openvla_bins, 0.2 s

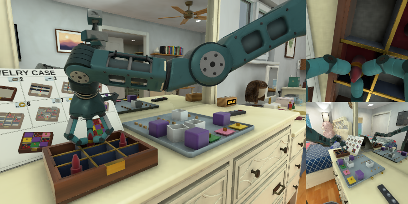R -183 117 506, -5 94 32, 34 32 -88, 18, tips 0 -19 136, 15 8 135, -14 8 135. Base. Camera 238, -2 -99 -15

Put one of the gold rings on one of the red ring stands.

128 128 128 128 128 128 7 128 128 128 129 129 130 126 129 130 128 128 128
